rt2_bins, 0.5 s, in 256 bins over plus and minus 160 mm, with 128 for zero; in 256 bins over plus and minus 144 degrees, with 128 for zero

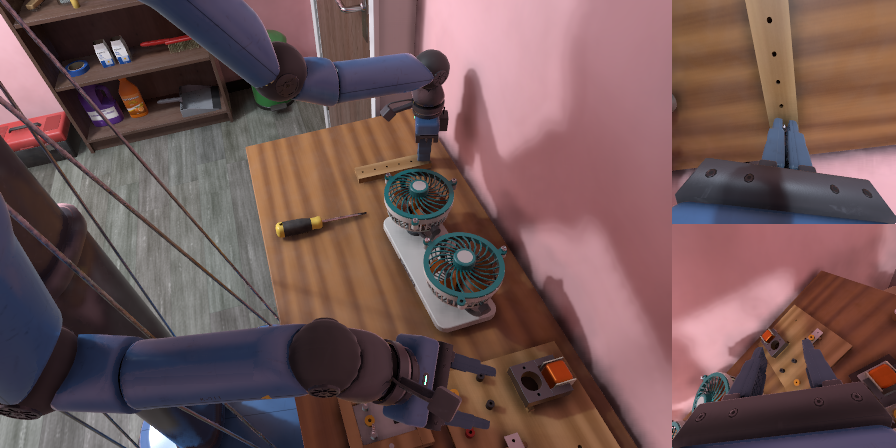R 469 -257 186, 79 -8 -60, -35 -86 -36, 51. L 556 359 32, 0 0 -100, 19 98 0, 8. Base. Camera 319 -440 768, 1 64 -76, 99 -11 -8

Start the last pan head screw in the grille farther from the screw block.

0 128 128 128 128 128 128 117 127 123 140 128 128 130 255 128 128 128
